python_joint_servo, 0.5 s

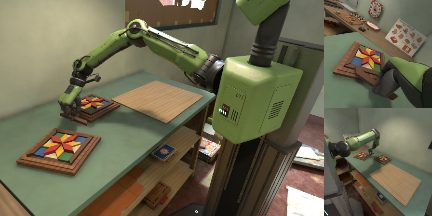R joints -48 118 71 40 97, 499 -502 75, -5 4 -100, 87 48 -2, 6, tips 16 32 124, 16 60 126, 7 45 63, -10 43 56. Torso joints 620. Base. Camera 637 352 572, -51 -72 -47, -84 54 9
arm.servo_j([-0.843, 2.064, 1.247, 0.700, 1.701])
arm.gripper.move(0.006)
arm.move_thumb(0.016, 0.032, 0.124)
arm.move_index(0.016, 0.060, 0.126)
arm.move_middle(0.007, 0.045, 0.063)
arm.move_ring(-0.010, 0.043, 0.056)
torso.move(0.620)
base.move(0.000, 0.000, 0.000)

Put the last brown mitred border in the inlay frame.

arm.servo_j([-0.840, 2.060, 1.245, 0.704, 1.698])
arm.gripper.move(0.000)
arm.move_thumb(0.016, 0.040, 0.122)
arm.move_index(0.016, 0.053, 0.123)
arm.move_ring(-0.010, 0.042, 0.056)
base.move(0.000, 0.000, 0.228)
